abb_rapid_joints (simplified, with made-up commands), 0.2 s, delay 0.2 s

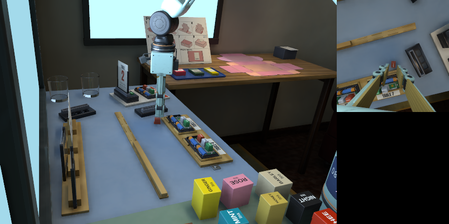R joints 25 43 104 0 34 -22, 722 -329 927, -1 1 -100, -7 -100 0, 31. Torso joints 163. Base. Camera 771 753 1402, -7 -91 -41, -100 5 7
MoveAbsJ [25.4,43.0,104.0,0.1,33.6,-21.5], v10, fine, tool0;
g_MoveTo 30.6;
Set_torso [163.0];
Set_base [0.0,0.0,0.0];

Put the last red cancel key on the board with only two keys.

MoveAbsJ [25.2,43.6,103.4,0.0,33.0,-27.0], v20, fine, tool0;
Set_base [0.0,-0.1,0.0];
